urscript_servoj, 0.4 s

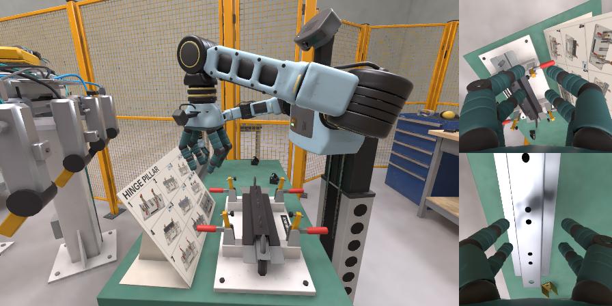R joints 70 58 -80 69 -97 80 22, 530 -424 85, 0 1 -100, -98 19 0, 65, tips 19 -40 131, 19 41 131, -19 41 131, -19 -41 131. L joints 104 61 -85 93 -82 106 3, 484 321 328, 0 0 -100, 86 -52 0, 26, tips 19 22 131, 19 -21 131, -19 -21 131, -19 21 131. Torso joints 750. Base. Camera 479 774 487, -10 -95 -29, -99 12 -2
servoj([1.2182, 1.0136, -1.3900, 1.2076, -1.6931, 1.3921, 0.3753]) # right
rq_move(108) # right
set_thumb([0.019, -0.040, 0.131]) # right
set_index([0.019, 0.041, 0.131]) # right
set_middle([-0.019, 0.041, 0.131]) # right
set_ring([-0.019, -0.041, 0.131]) # right
servoj([1.8183, 1.0591, -1.4893, 1.6256, -1.4274, 1.8531, 0.0483]) # left
rq_move(195) # left
set_thumb([0.019, 0.022, 0.131]) # left
set_index([0.019, -0.021, 0.131]) # left
set_middle([-0.019, -0.021, 0.131]) # left
set_ring([-0.019, 0.021, 0.131]) # left
set_torso([0.750])
set_base([0.000, 0.000, 0.0000])

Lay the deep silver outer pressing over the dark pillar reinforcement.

servoj([1.1888, 0.9693, -1.3944, 1.0828, -1.6965, 1.3394, 0.2969]) # right
set_index([0.019, 0.040, 0.132]) # right
set_middle([-0.019, 0.040, 0.132]) # right
set_ring([-0.019, -0.040, 0.132]) # right
rq_move(194) # left
